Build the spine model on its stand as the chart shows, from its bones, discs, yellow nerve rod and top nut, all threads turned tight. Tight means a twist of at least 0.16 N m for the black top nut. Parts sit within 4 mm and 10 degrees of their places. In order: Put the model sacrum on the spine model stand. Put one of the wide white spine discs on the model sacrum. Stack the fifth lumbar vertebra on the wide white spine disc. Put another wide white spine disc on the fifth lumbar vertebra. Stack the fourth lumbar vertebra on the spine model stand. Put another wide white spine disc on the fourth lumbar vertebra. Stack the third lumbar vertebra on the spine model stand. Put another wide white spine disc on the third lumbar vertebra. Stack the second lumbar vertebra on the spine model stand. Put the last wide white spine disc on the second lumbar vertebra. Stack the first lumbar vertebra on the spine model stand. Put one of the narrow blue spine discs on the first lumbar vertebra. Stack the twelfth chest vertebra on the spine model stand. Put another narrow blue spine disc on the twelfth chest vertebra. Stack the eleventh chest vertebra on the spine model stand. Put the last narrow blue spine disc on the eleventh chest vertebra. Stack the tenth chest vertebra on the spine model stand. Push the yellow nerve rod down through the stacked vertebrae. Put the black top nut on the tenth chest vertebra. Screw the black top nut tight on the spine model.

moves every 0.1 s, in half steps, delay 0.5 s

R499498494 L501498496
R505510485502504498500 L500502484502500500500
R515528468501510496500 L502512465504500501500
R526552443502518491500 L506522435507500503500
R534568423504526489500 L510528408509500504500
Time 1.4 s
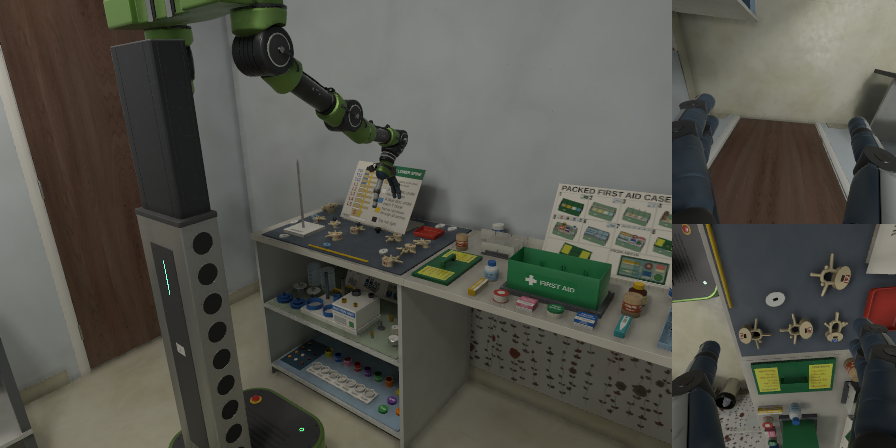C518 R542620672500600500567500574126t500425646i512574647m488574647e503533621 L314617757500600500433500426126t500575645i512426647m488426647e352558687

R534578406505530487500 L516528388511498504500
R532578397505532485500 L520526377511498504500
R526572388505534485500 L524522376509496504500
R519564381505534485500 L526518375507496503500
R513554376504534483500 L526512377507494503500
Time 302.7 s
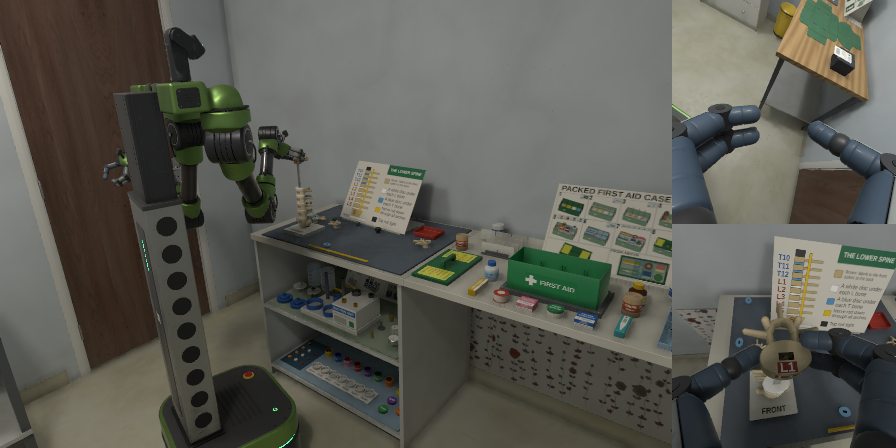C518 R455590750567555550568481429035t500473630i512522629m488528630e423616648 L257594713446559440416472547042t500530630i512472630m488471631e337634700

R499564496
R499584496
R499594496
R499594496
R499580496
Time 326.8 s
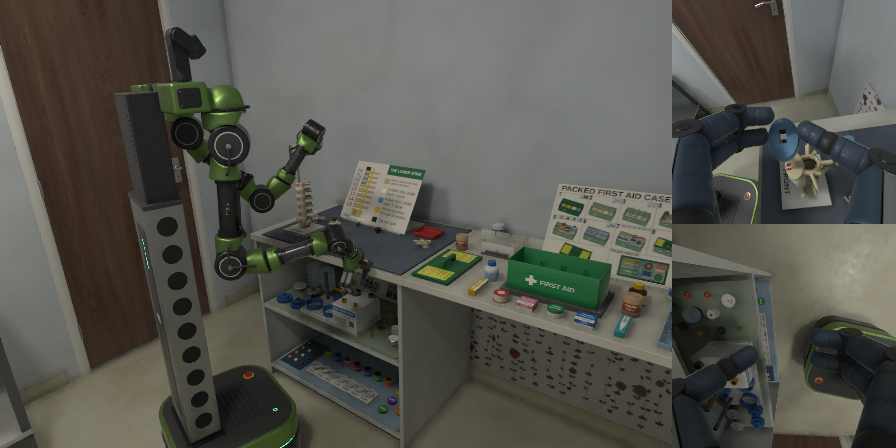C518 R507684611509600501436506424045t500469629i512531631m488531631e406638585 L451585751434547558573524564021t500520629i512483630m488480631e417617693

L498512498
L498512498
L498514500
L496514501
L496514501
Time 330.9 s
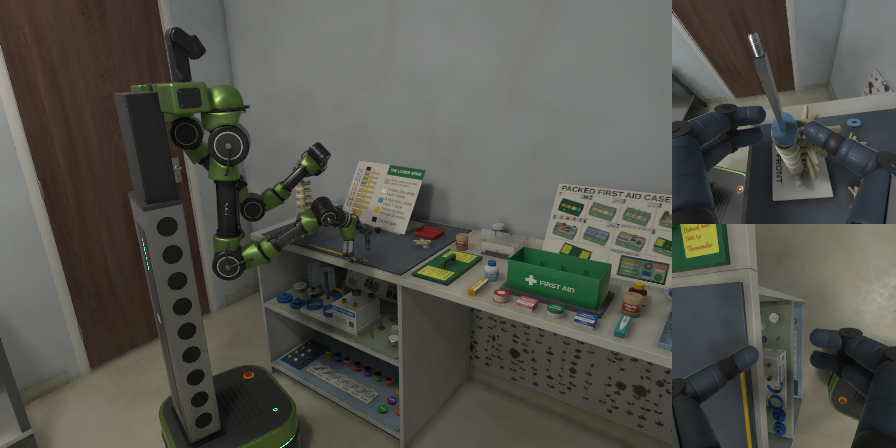C518 R515649612539592505441529425045t500469629i512531631m488531631e405638585 L455606747434548557572522566035t500526629i512475630m488474631e407624690

R498498500 L391468571509482486500
L379486554508484488500
L369506529504484491500
L365524510503484493500
L364534496503484493500
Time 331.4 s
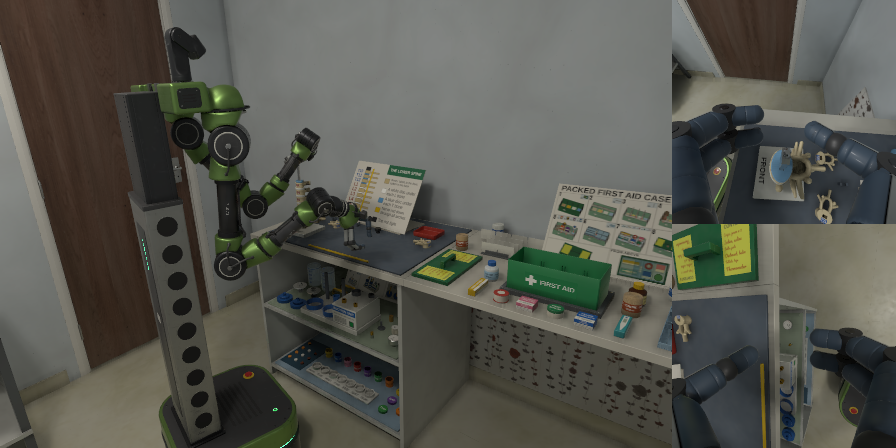C518 R517640612546588506444535425045t500469629i512531631m488531631e406638585 L444594755439559553566500575035t500527629i512474631m488474630e409622693

L368534488503486493500
L379528490503488495500
L398520494503490495500
L432512497502492498500
hold
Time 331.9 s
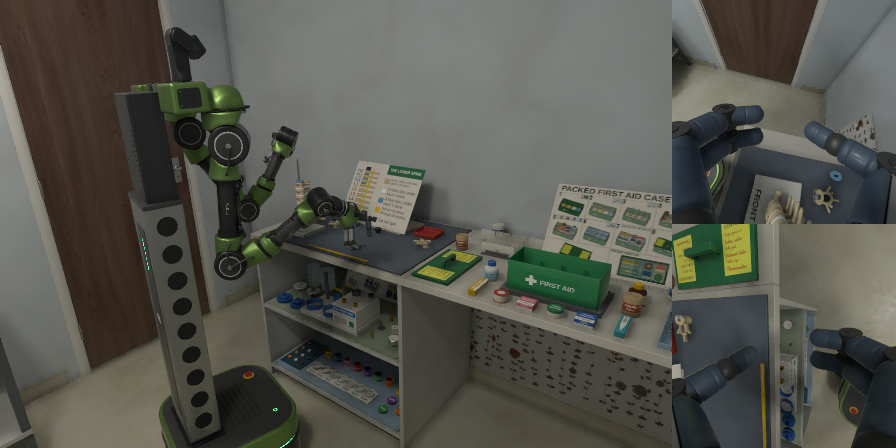C518 R517640612546588506444535425045t500469629i512531631m488531631e406638585 L419594764438562548556493582035t500527629i512474631m488474630e398628699

hold
hold
hold
hold
hold
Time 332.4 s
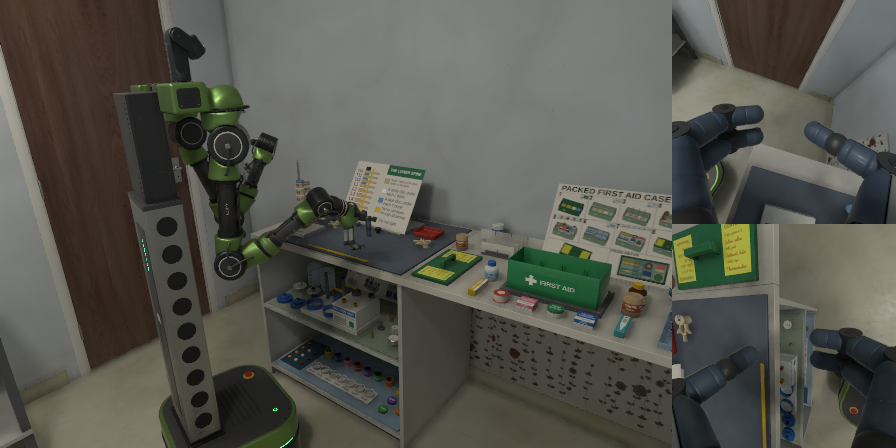C518 R517640612546588506444535425045t500469629i512531631m488531631e406638585 L398599762437564544550489586035t500527629i512474631m488474630e381634695

hold
L498500498
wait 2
B504500504
B514502517
B527505533
B539507547
B546508555
B547508556
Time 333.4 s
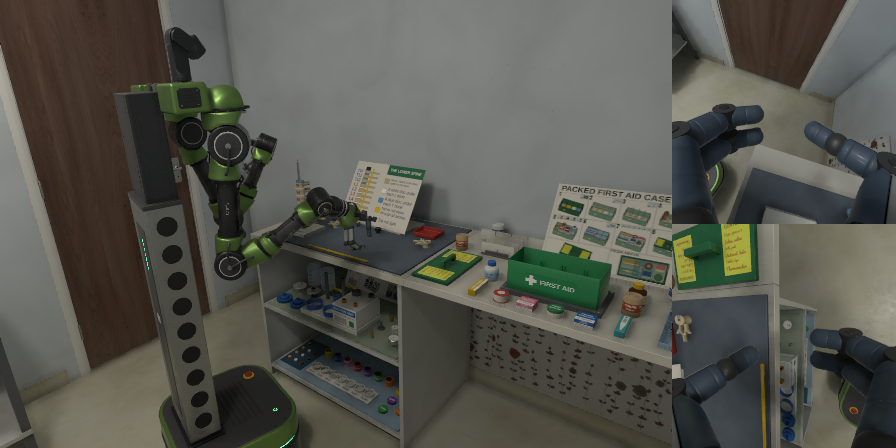C518 R517640612546588506444535425045t500469629i512531631m488531631e406638585 L397599762436563544549489586035t500527629i512474631m488474630e380635694

B542507550
B531505539
B518503523
hold
hold
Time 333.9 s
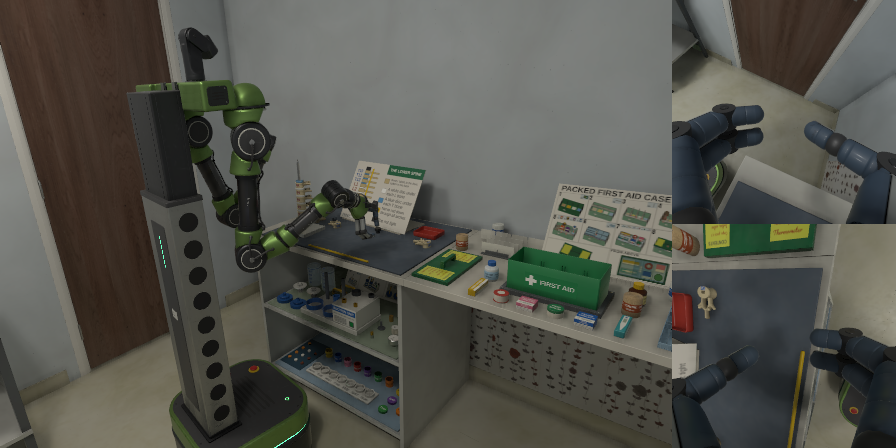C518 R529640643545588513454535418045t500469629i512531631m488531631e423638602 L390599775431563535537489592035t500527629i512474631m488474630e382635706

hold
hold
hold
hold
L498500498
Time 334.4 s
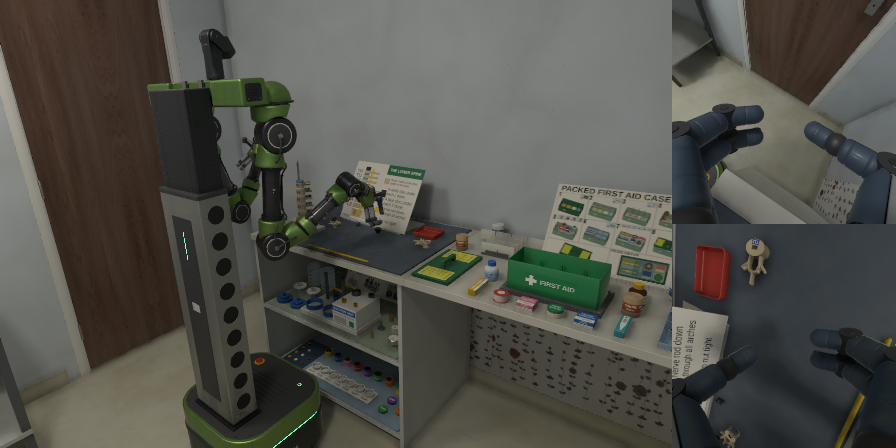C518 R535640673543588518464535413045t500469629i512531631m488531631e435638618 L381600788427564526526490596035t500527629i512474631m488474630e382635717

hold
hold
hold
hold
R523506503499504506500t500497501i500503501m500502501
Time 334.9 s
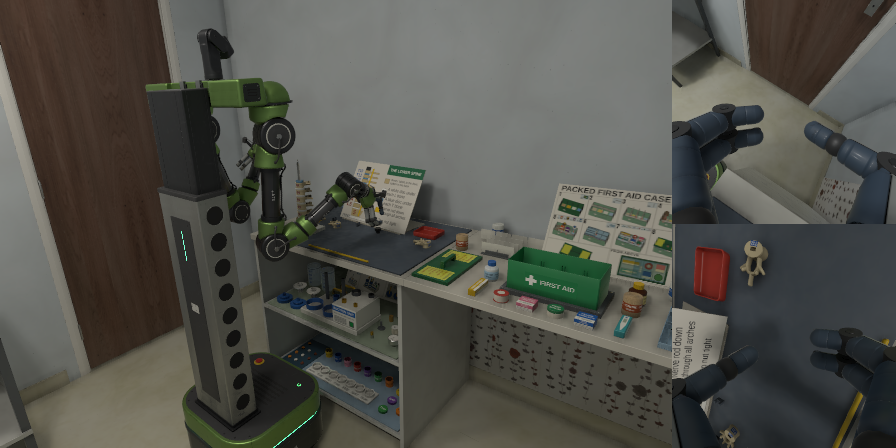C518 R536640672543588518464535413045t500469629i512531631m488531631e435638618 L382600787427563526526490596035t500527629i512474631m488474630e383635717

R551514507497510513500
R585522512495516522500m500502501
R606528515494520530500t500499501i500501501
R618532517493524532500
R621534518493526534500
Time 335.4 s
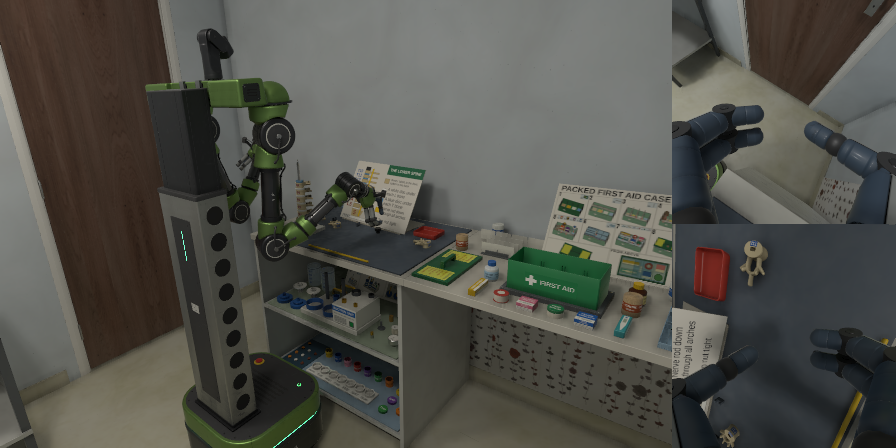C518 R535640672543588518464535413045t500469629i512531631m488531631e435638618 L382600787427563526526489596035t500527629i512474631m488474630e383635717

R619532519493526532500
R616526517493524532500
R612520516493524532500
R602516514492522530500
R576528510493518524500
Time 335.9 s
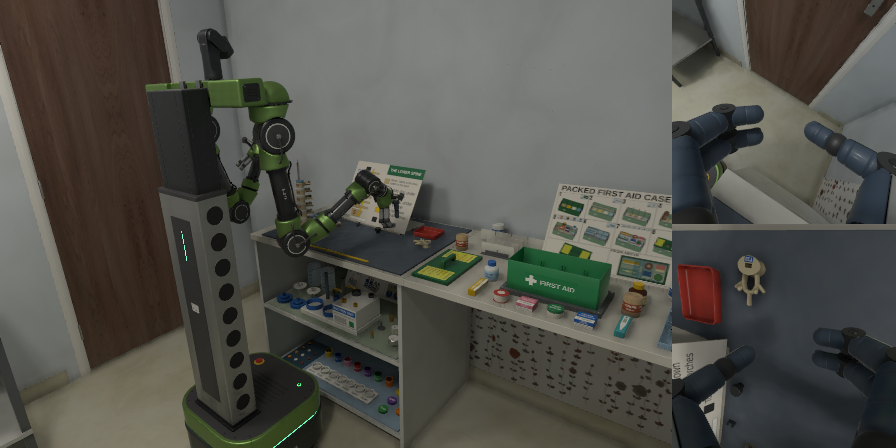C518 R549644674532594512452527416050t500466631i512533632m488533632e456638626 L382600787427564527526489596035t500527629i512474631m488474630e383635717

R548540506495512515500
R523534501
R508518500
hold
hold
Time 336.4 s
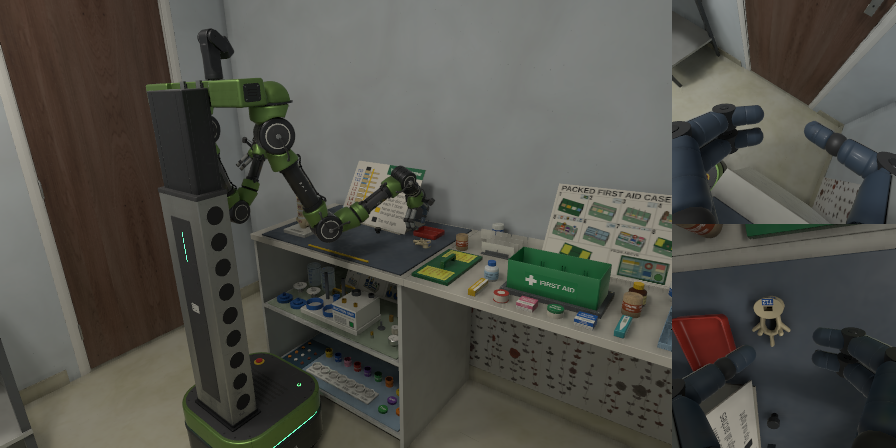C518 R576651677507600502432506427050t500466631i512533632m488533632e485629636 L382600787427563527526489596035t500527629i512474631m488474630e383635717

hold
hold
R500518500
R500540500
R498556500
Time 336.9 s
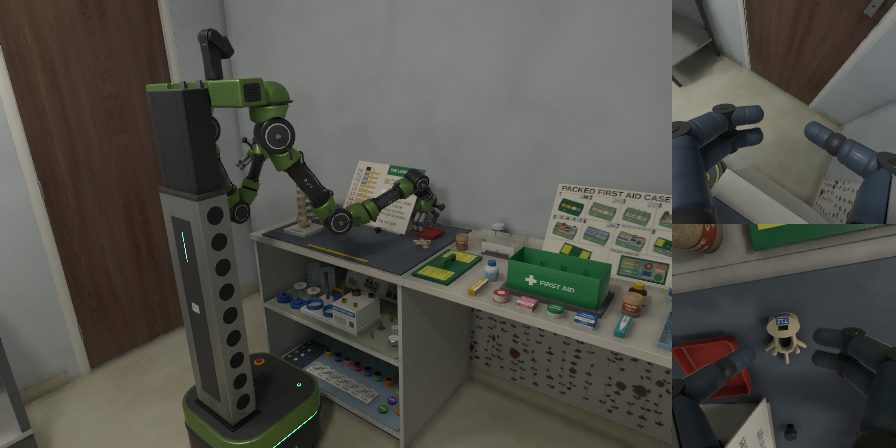C518 R582657678500600500428500430050t500466631i512533632m488533632e491625638 L382599787427563527526489596035t500527629i512474631m488474630e382635717

R498560500
R498556500
R498546500
R498532500
R498522498
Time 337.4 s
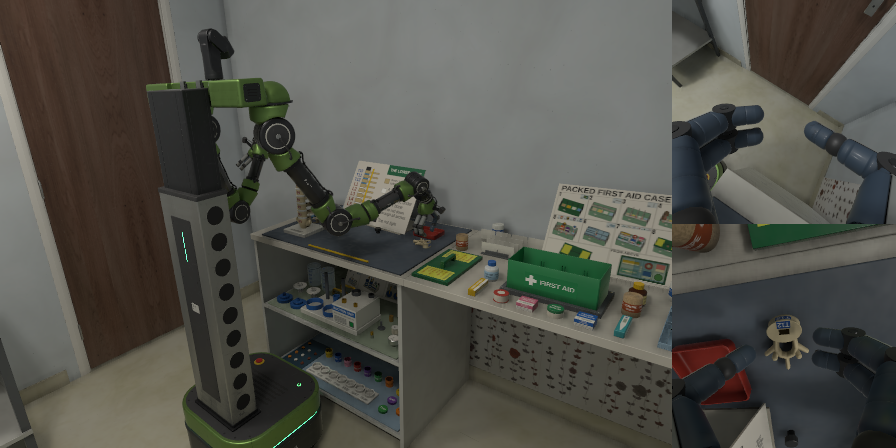C518 R583660678500600500428500430050t500466631i512533632m488533632e491626638 L382600787427563526526489596035t500527629i512474631m488474630e382635717

R498512498
R498506498500502500500
hold
hold
hold
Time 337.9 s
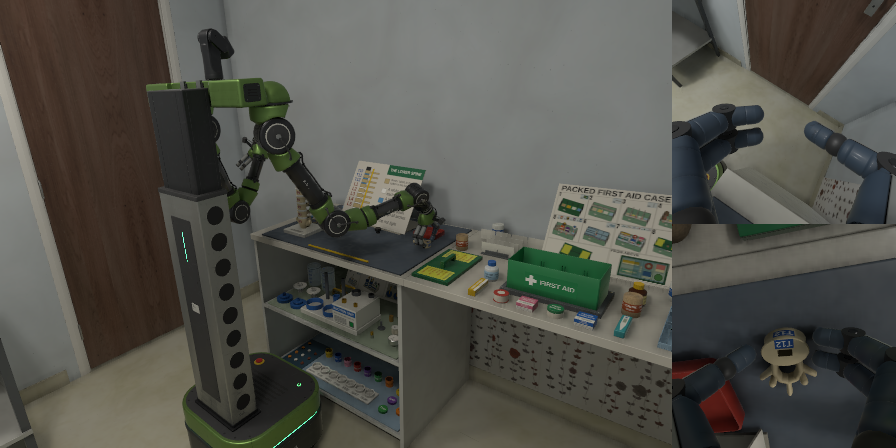C518 R583671678500600500428500430050t500466631i512533632m488533632e489627637 L382600787427563527526489596035t500527629i512474631m488474630e383635717

Rt500504498i500496498m500496498
Rt500512498i500488498m500488498
Rm500489499
Rt500505500i500494500m500495500
Rt500501499i500499499m500499499
Rt500505497i500497498m500497498
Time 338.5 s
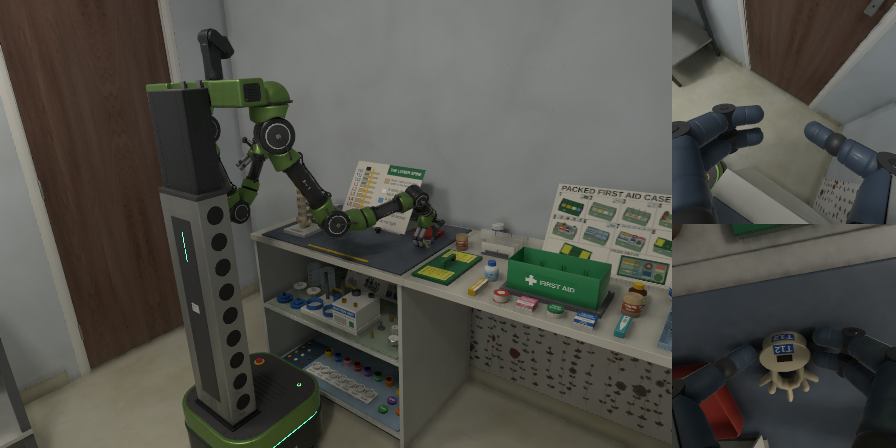C518 R583673678500600500428500431050t500466631i512533632m488533632e489627637 L382600787427563527526489596035t500527629i512474631m488474630e383635717

Rt500509495i500495497m500494497
Rt500510496i500494498
Ri500493498m500493498
Rt500508497
Ri500493497m500493497
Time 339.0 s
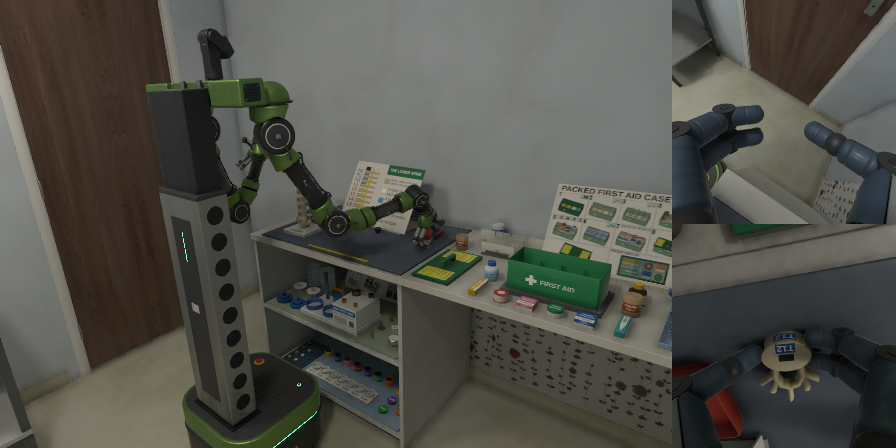C518 R582673678500600500428500431035t500473630i512526631m488525631e489627637 L382600787427563527526489596035t500527629i512474631m488474630e383635717

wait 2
R498488498
R498478498500498500500
R500460498495494497500
R498446498491486496500
R498450498484478493500
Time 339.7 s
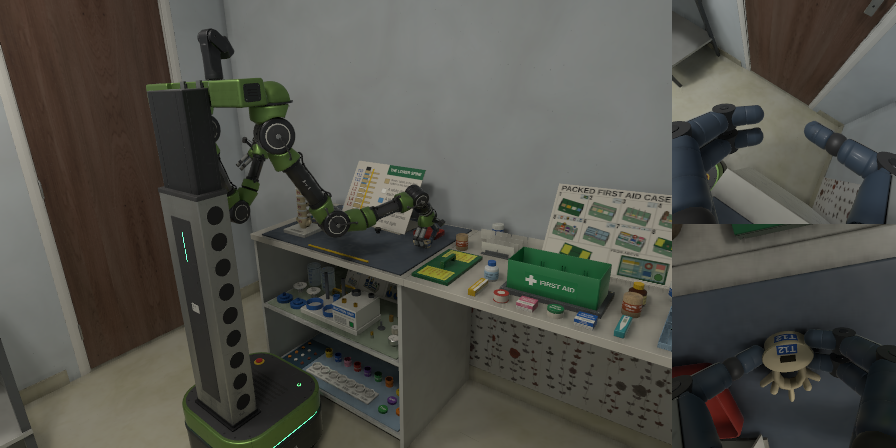C518 R583673678500600500428500431034t500475628i512526631m488525631e489627637 L382600787427563527526489596035t500527629i512474631m488474630e382635717

R497464497479470490500
R497480497475464489500
R500490498475460487500
R502496500475460487500
R502498500475460487500
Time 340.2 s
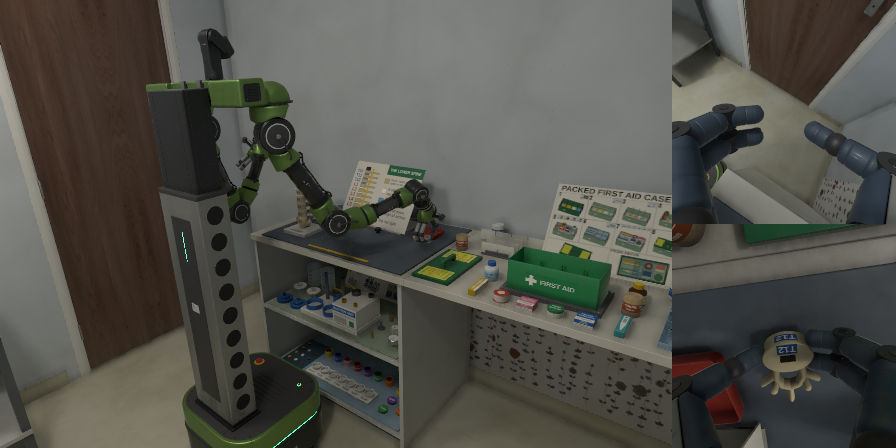C518 R583666678502600497431499428034t500475628i512526631m488525631e489626638 L382600787427563527526489596035t500527629i512474631m488474630e383635717

R502498502475460487500
R502498502475460487500
R502498502475460489500
R505496503475460489500
R505496505475460489500
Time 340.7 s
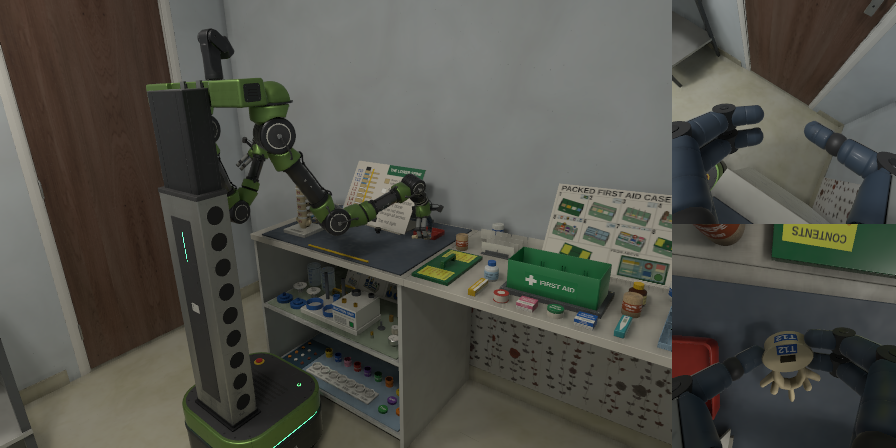C518 R583663677513597481452490413034t500475628i512526631m488525631e489626640 L382600787427563527526489596035t500527629i512474631m488474630e383635717

R507496505475460489500
R508496507477458489500
R508496507477458489500t500507498m500492497
R508494508477458489500
R508494508477458489500
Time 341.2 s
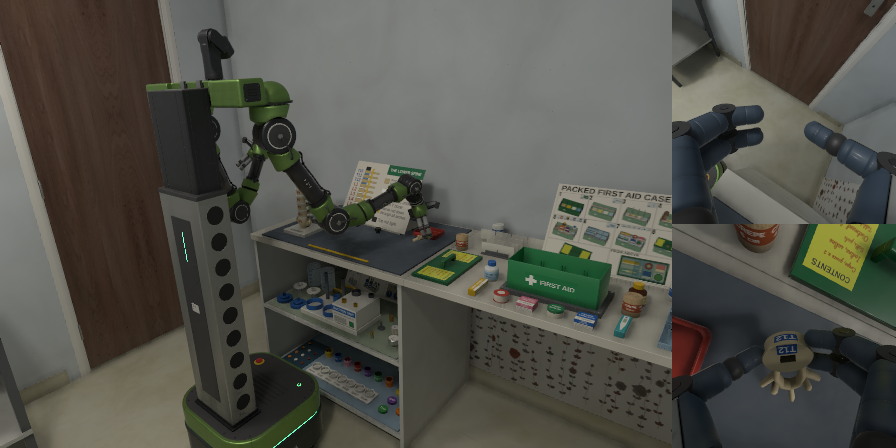C518 R584663677528591470477476406034t500475628i512526631m488525631e488626642 L382600787427563527526489596035t500527629i512474631m488474630e383635717

R508494508477458491500
R508494508477458491500
R510494510477458491500
R510494510477458491500
R510494508475458491500
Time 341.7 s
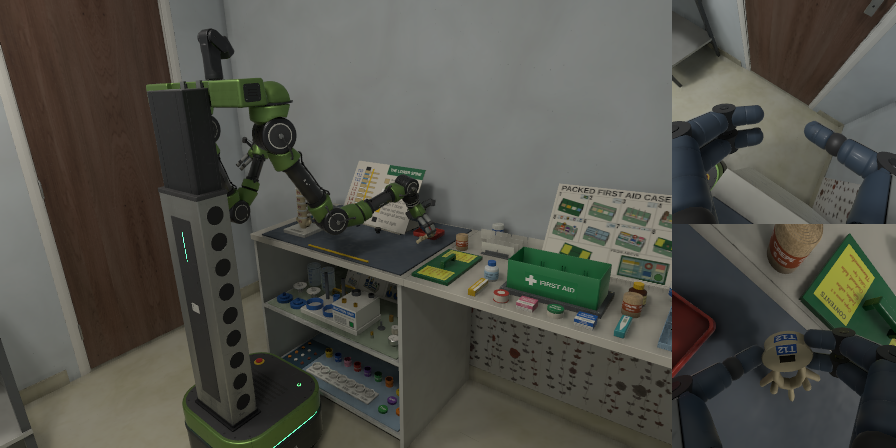C518 R587662679545583466503460408034t500475629i512526631m488525631e487626643 L382600787427563527526489596035t500527629i512474631m488474630e383635717

R510494508475458491500
R510492508477458491500
R510492506478458493500
R510492506478458493500
R510492506476458493500
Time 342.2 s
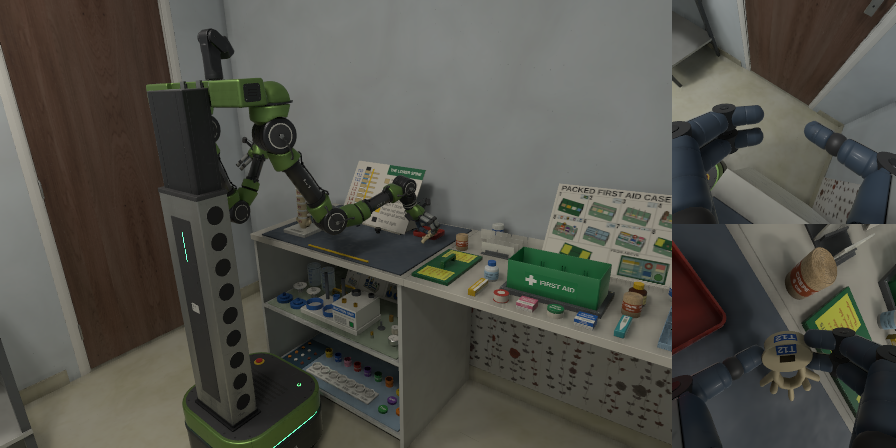C518 R590661681559574468524446419034t500475629i512526631m488525631e486627644 L382600787427563526526489596035t500527629i512474631m488474630e383635717

R509494504476458493500
R507494505476458493500
R507494503476458495500
R507494503476458495500
R507494503476458495500
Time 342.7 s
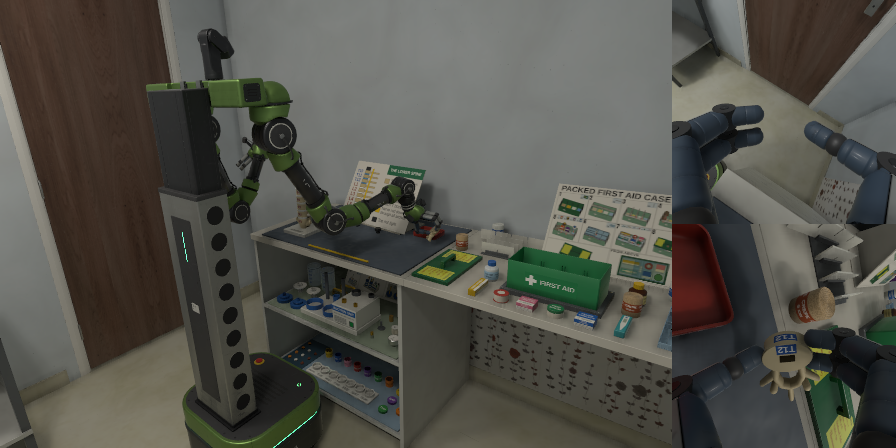C518 R593660683573565478544431443034t500475629i512526631m488525631e485627644 L382600787427563526526489596035t500527629i512474631m488474630e383635717

R504494501476458495500
R502494502476458495500
R500494502475460497500
R498496500475460497500
R498496500475460497500
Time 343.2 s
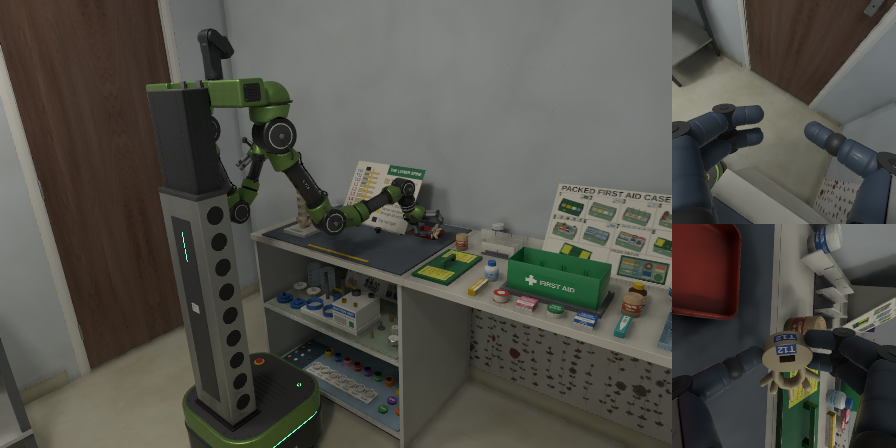C518 R595659684580559491555421471034t500475629i512526631m488525631e485627643 L382600787427563526526489596035t500527629i512474631m488474630e383635717

R496498499475458497500
R494498499475458499500
R492500500473458500500
R490500500473460500500
R488500501474460502500
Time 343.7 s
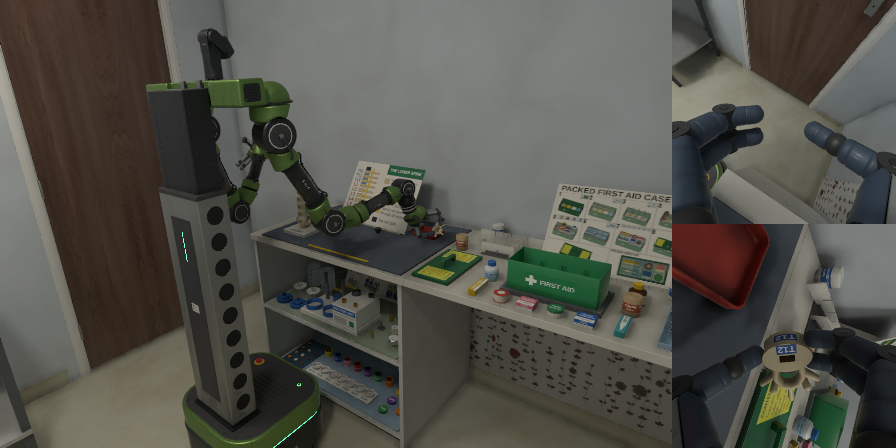C518 R595658685582557505557418502034t500475629i512526631m488525631e484628643 L382600787427563526526489596035t500527629i512474631m488474630e382635717

R486500501474460502500
R484500500474460502500
R482502500474458504500
R482502500474458504500
R480502500472460504500
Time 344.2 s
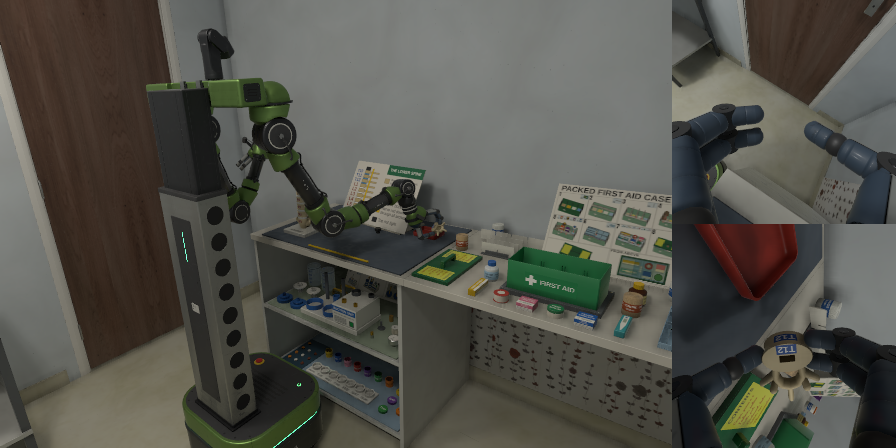C518 R594658685579559519551421534034t500475629i512526631m488525631e484628642 L382600787427563526526489596035t500527629i512474631m488474630e382635717

R480502500472460504500
R478502503475460506500
R478504503475460506500
R476504501475460506500
R475504499475458506500
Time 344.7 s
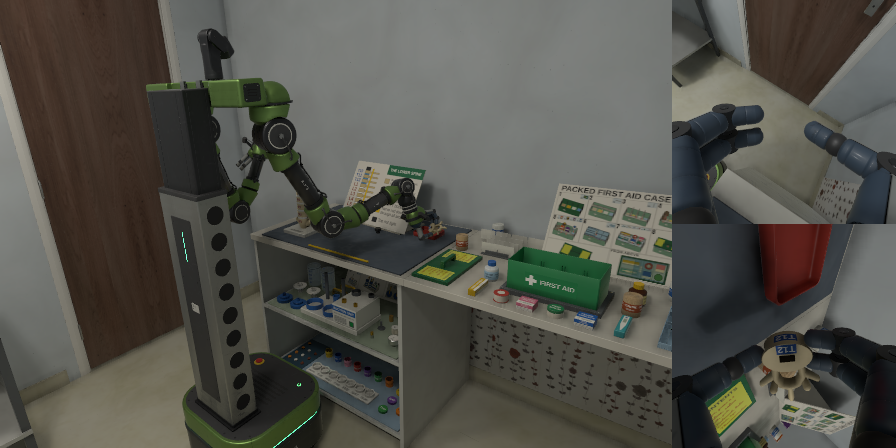C518 R591659686571564529539430559034t500475629i512526631m488525631e483629641 L382600787427563526526489596035t500527629i512474631m488474630e383635717

R473502500475458508500
R473502500473460508500t500507498i500493497m500492496
R474502502473460508500
R473504500473460508500
R473504500475460510500
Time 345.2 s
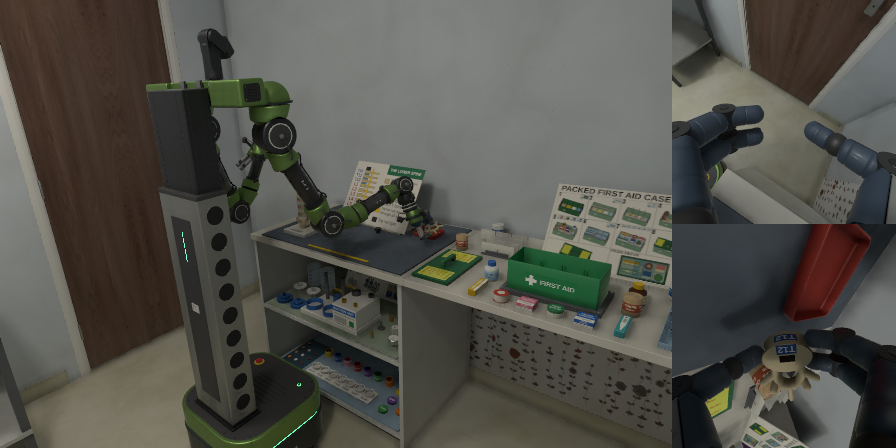C518 R586661687557574535519446582034t500475629i512526631m488525631e483629642 L382600787427563526526489596035t500527629i512474631m488474630e383635717

R473502498475460510500
R475502497475460510500
R474502495475460510500
R474504495474460510500
R474504494474460512500
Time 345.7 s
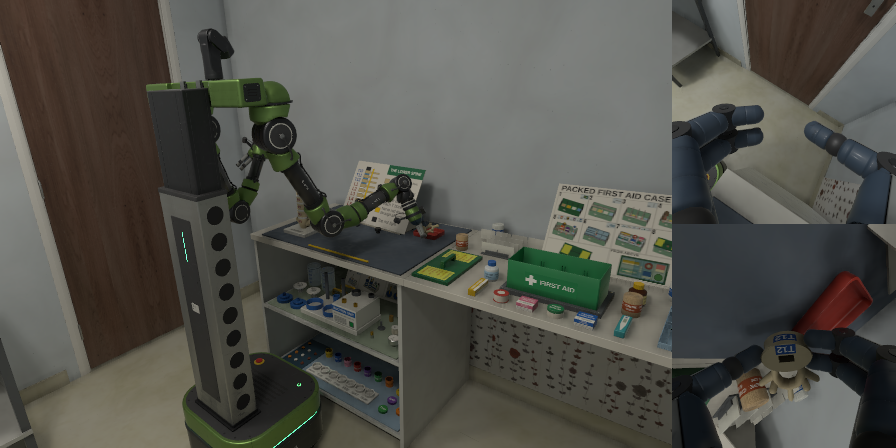C518 R581662687542584535495463593034t500474629i512525630m488525630e483628643 L382600787427563526526489596035t500527629i512474631m488474630e383635717

R474504492474460512500
R475504491474460512500
R475504491474460512500
R477506489474460512500
R479508488474460512500
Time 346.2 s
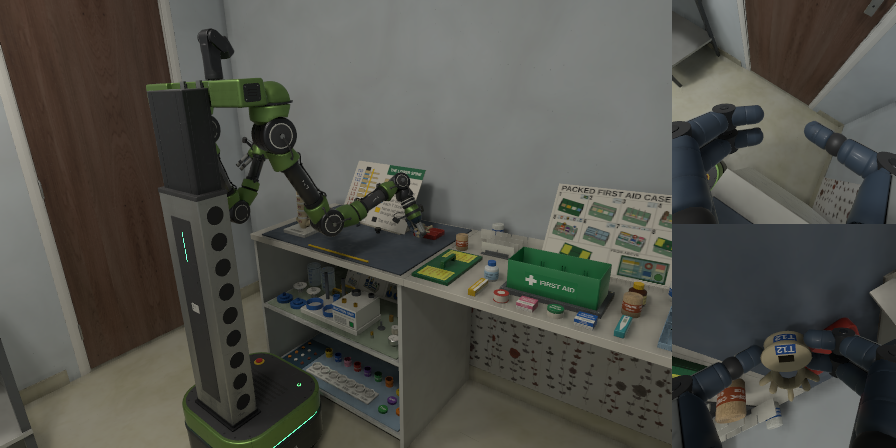C518 R576663686527591530472477593034t500474629i512525630m488525630e483628644 L382600787427563527526489596035t500527629i512474631m488474630e383635717

R480514486474462512500
R480518486474464512500
R485516489481474508500
hold
hold
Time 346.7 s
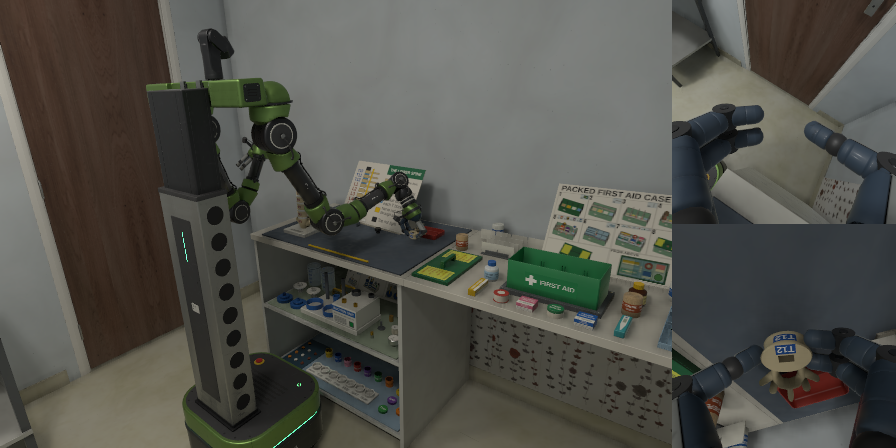C518 R570665684510598516445492583034t500474629i512525630m488525630e483628645 L382600787427563526526489596035t500527629i512474631m488474630e383635717

hold
hold
R498512498496496501500
R495524497494490501500
R495528495495490503500
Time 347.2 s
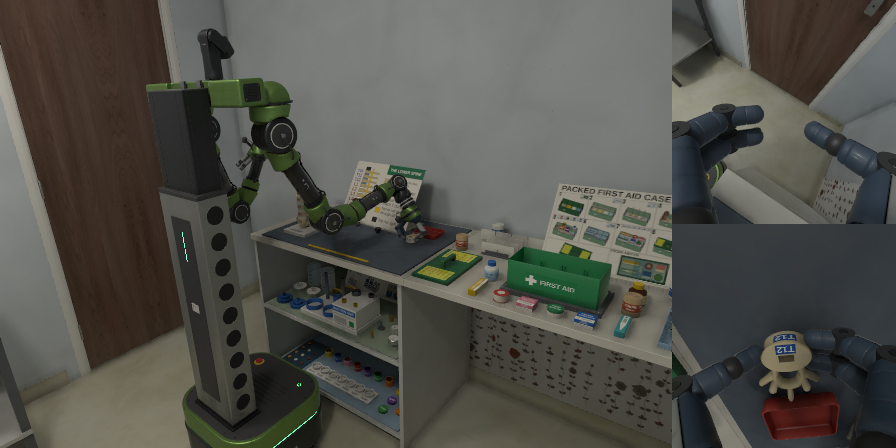C518 R567668682501600504430498571034t500474629i512525630m488525630e483628646 L382600787427563526526489596035t500527629i512474631m488474630e383635717

R495522495
R495512497498498500500
hold
hold
hold
Rt500506498i500495498m500494497 L477500499500494500500
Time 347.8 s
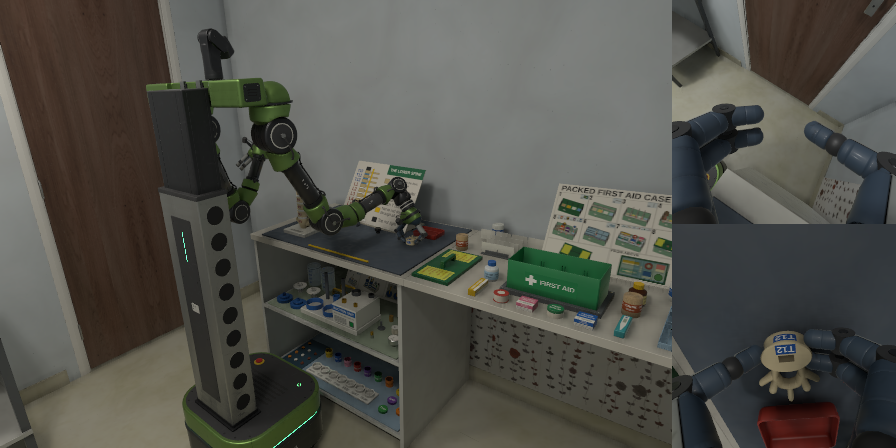C518 R567671682500600501427500568034t500474629i512525630m488525630e482628646 L382600787427563526526489596035t500527629i512474631m488474630e383635717

Rt500502499i500498499m500498499 L453500500500486500500
Rt500499500i500501500m500501500 L424498500500476500500
Rt500498500i500502500m500502500 L402498499500470500500
R500488498t500497500i500504500m500504500 L389498500500466500500
R500476500t500496500i500505500m500504500 L385500499500464500500
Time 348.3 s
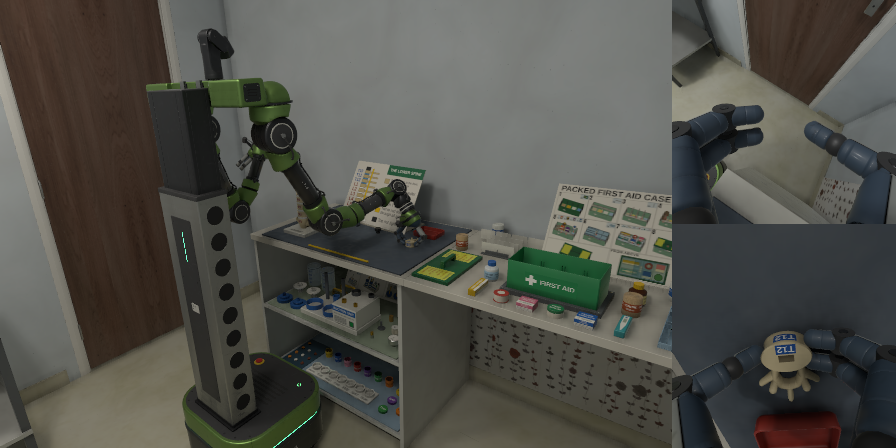C518 R566673681500600500426500568034t500474629i512525630m488525630e482628646 L382600787427563526526489596035t500527629i512474631m488474630e383635717

R498450502506506501500t500493503i500507503m500507503 L385498497500464500500
R497434505513514501500 L388498496500464500500
R496438509521522503500t500496502i500503502 L401498495500470500500
R496458511528528504500 L419498495500476502500
R497476513532534505500 L448498497500484502500
